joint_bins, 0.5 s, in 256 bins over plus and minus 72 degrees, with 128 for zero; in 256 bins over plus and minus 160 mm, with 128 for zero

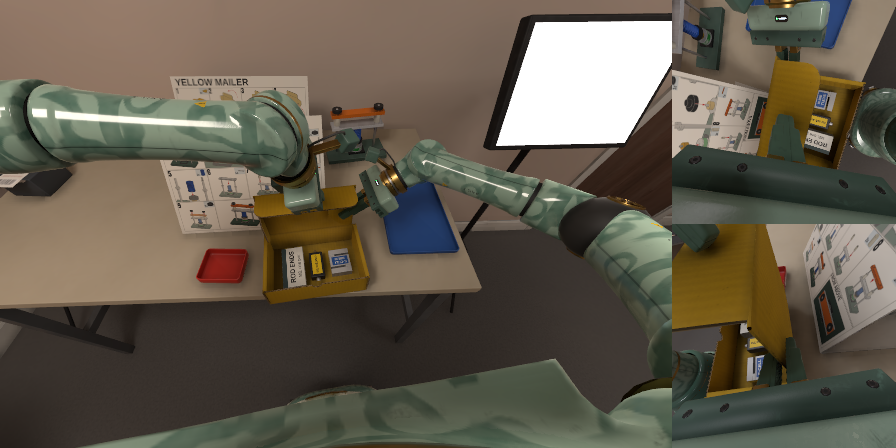R joints 63 40 -71 83 134 -65 -54, 505 -86 136, -3 81 -58, 100 4 0, 7. L joints 102 18 -98 110 92 -81 27, 464 -26 242, 37 -26 -89, -92 1 -39, 0. Torso joints 357. Base. Head -9 53. Camera 133 -11 586, 60 -9 -80, -15 -99 0

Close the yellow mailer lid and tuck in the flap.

127 136 130 134 128 129 129 84 130 128 130 126 132 127 126 0 128 128 128 128 128 128
